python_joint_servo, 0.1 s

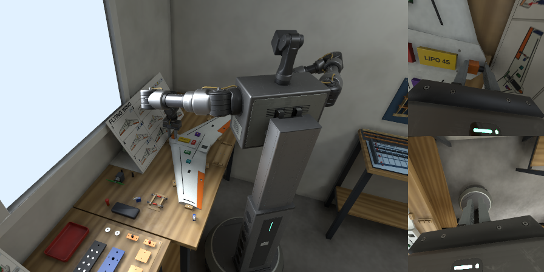R joints 95 43 -118 126 -68 -11 12, 402 -286 171, 0 0 -100, -37 -93 0, 12. L joints 69 51 -97 86 -65 -12 91, 487 414 53, 0 0 -100, 53 85 0, 33. Torso joints 912. Base. Camera -838 576 1116, 75 -21 -62, -24 -97 4
right.servo_j([1.658, 0.748, -2.060, 2.200, -1.180, -0.196, 0.202])
right.gripper.move(0.012)
left.servo_j([1.198, 0.887, -1.691, 1.502, -1.141, -0.206, 1.594])
left.gripper.move(0.033)
torso.move(0.912)
base.move(0.000, 0.000, 0.000)

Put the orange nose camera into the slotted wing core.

left.servo_j([1.197, 0.887, -1.689, 1.501, -1.141, -0.207, 1.602])
left.gripper.move(0.043)
